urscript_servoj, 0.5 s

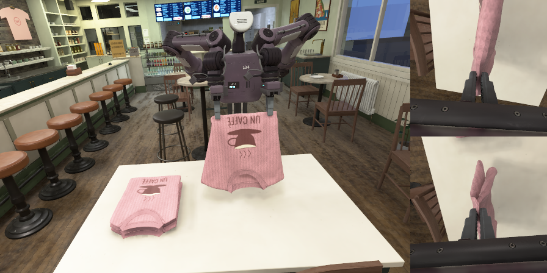R joints 128 20 -116 79 -81 31 51, 572 -123 437, 13 1 -99, -99 -7 -13, 5. L joints 135 13 -123 83 -72 37 -111, 558 83 437, 14 1 -99, -99 -8 -14, 8. Torso joints 832. Base. Camera 1448 -104 752, -91 -8 -42, -5 100 -7
servoj([2.2401, 0.3509, -2.0219, 1.3783, -1.4146, 0.5404, 0.8881]) # right
rq_move(244) # right
servoj([2.3478, 0.2321, -2.1462, 1.4464, -1.2601, 0.6537, -1.9318]) # left
rq_move(238) # left
set_torso([0.832])
set_base([0.000, 0.000, 0.0000])

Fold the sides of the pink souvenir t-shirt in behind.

servoj([2.2736, 0.3637, -2.1174, 1.4905, -1.2999, 0.5844, 0.9821]) # right
rq_move(251) # right
servoj([2.3119, 0.2704, -2.1325, 1.5240, -1.2428, 0.6257, -1.8857]) # left
rq_move(237) # left
